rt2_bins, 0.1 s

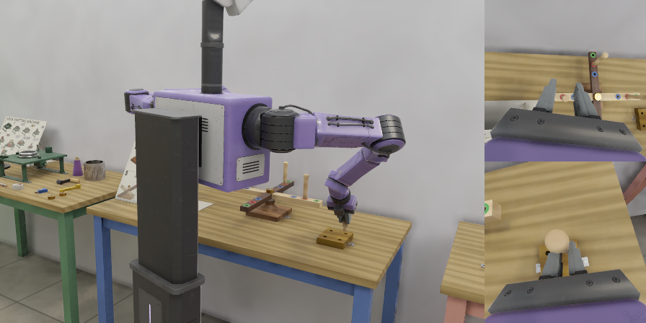R 575 -150 83, 57 16 -80, 27 -96 0, 16. L 559 400 326, 57 6 -82, 11 -99 0, 36. Base. Camera -805 -974 636, 69 69 -22, 71 -71 3

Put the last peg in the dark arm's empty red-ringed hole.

0 121 144 133 128 128 137 254 128 128 128 128 128 128 159 128 128 128
